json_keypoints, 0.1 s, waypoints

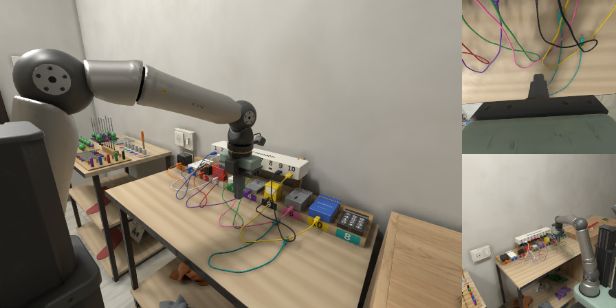R -66 -452 127, 0 0 -100, -100 -1 0, 0. Base. Camera -393 -30 423, 62 -72 -31, -76 -65 2
{"arm": {"points": [-65.8, -452.2, 246.7, -56.0, -451.5, 126.7, -76.0, -451.8, 126.7]}, "base": [0.0, 0.0, 0.000]}

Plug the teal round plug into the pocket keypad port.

{"arm": {"points": [-88.9, -458.3, 240.8, -79.1, -457.6, 120.8, -99.1, -457.8, 120.9]}, "base": [0.2, 0.0, 0.000]}
